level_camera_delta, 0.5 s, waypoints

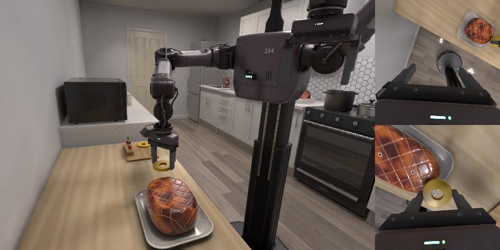R -81 360 735, 0 100 0, -84 0 54, 74. L 283 13 482, 0 100 0, -70 0 72, 110. Base. Camera 490, 1 27 96, 100 -3 0

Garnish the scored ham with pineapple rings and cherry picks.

R546496390500501500497 L501500499500500500500 B500500500
